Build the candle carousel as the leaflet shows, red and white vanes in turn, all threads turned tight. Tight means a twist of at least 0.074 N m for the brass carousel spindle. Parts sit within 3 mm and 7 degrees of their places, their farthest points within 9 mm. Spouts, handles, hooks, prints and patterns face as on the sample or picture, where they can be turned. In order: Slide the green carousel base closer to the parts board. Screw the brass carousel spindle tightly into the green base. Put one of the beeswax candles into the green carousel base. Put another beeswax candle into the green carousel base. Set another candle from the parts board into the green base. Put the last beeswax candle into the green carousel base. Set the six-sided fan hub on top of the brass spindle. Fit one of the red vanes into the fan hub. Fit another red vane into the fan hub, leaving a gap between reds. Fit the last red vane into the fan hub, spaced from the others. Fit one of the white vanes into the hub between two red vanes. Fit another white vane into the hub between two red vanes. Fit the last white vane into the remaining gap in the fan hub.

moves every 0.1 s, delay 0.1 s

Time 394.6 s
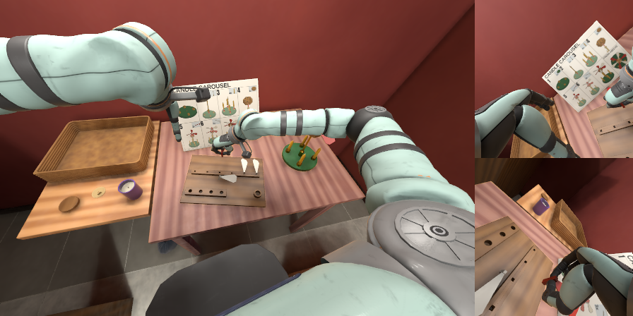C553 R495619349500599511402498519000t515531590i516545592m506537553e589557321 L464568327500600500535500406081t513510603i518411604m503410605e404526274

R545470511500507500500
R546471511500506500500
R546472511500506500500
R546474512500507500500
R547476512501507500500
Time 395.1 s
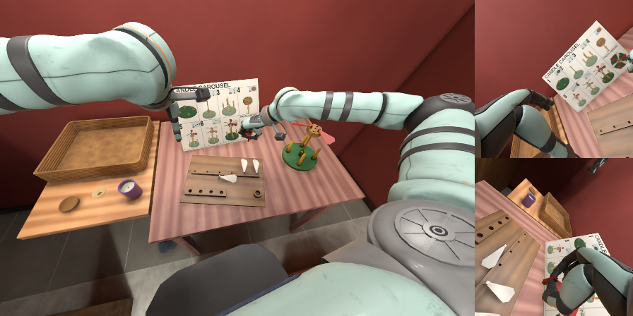C553 R520603356501599512405497531000t514531590i516545592m506537553e606543309 L464568327500600500535500406081t513510603i518411604m503410605e404526274

R548477512501506500500
R548478512501506500500
R549480513500507500500
R550482513500507499500
R550485512501506499500
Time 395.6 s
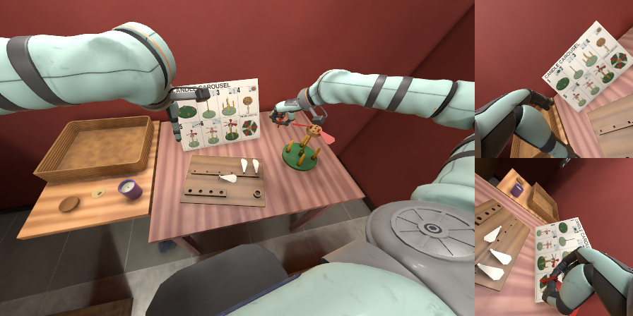C553 R547592363501599513410496543000t514531590i516545592m506537553e616533295 L464568327500600500535500406081t513510603i518411604m503410605e404526274

R550488512501506500500
R551491513501507500500
R551499513501507500500
R549507512501507500500
R538516509501507499500
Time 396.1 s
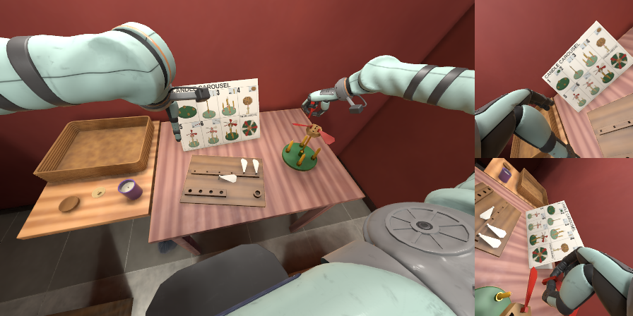C553 R578590372502599514416494554000t514531590i516545592m506537553e619529288 L464568327500600500535500406081t513510603i518411604m503410605e404526274

R526523506501507499500
R513522502501506500500
R504517499501506500500
R500509498
hold
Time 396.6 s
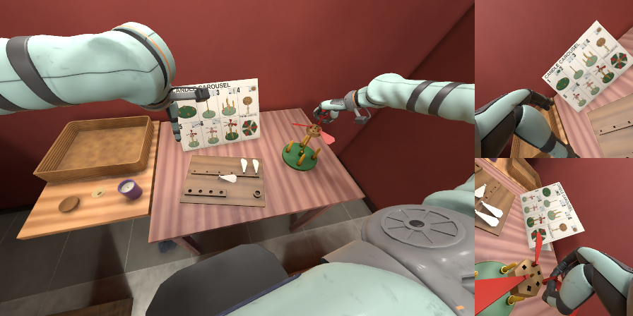C553 R585600374504599515422494563000t514531590i516545592m506537553e620532288 L464568327500600500535500406081t513510603i518411604m503410605e404526274

R499498499
hold
R500498499500501500500
R500500499501504500500
R499501500503505500500
R499501500502504501500
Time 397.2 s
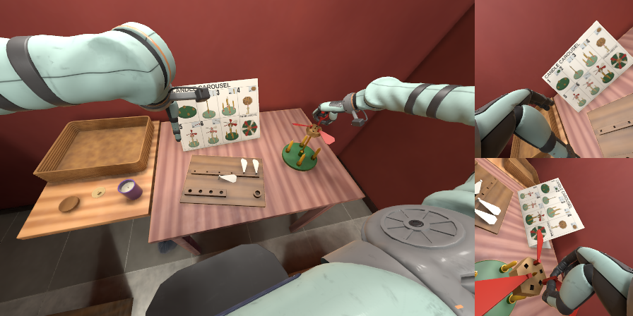C553 R585601374505599516425493566000t514531590i516545592m506537553e620531288 L464568327500600500535500406081t513510603i518411604m503410605e404526274

R499501498
R499502498
R499502499
R500502499
R500503499
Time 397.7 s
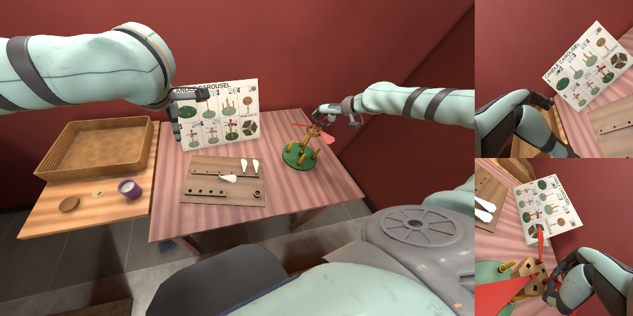C553 R585603375504599517427492567000t514531590i516545592m506537553e620532289 L464568327500600500535500406081t513510603i518411604m503410605e404526274

hold
R499500498
hold
hold
Rt501504498i501495497
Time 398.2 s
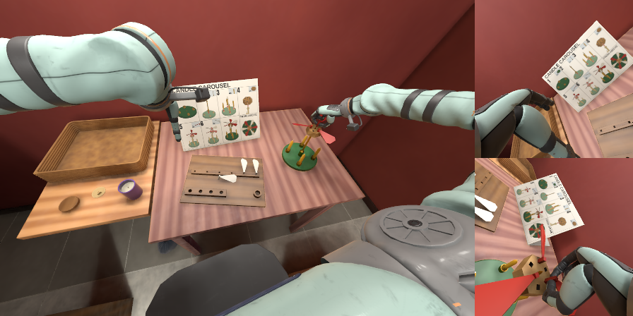C553 R585604374504599517427492567000t514531590i516545592m506537553e620533289 L464568327500600500535500406081t513510603i518411604m503410605e404526274

Rt500501499i500498499
Rt500499500i500501500
Rt500499500i500502500
Rt500498500i500502500
Rt500497500i499503500
Rt500496500i499503500
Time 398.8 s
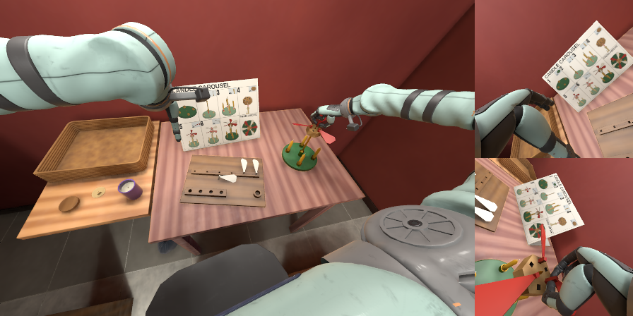C553 R585604374504599516426492567001t514528590i515548592m506537553e620533289 L464568327500600500535500406081t513510603i518411604m503410605e404526274

Rt500498500i499504500m500499503
Rt501500500m500500505
Ri500502500m500500505
R500496499m500500505
R500489499496499501500m500500505
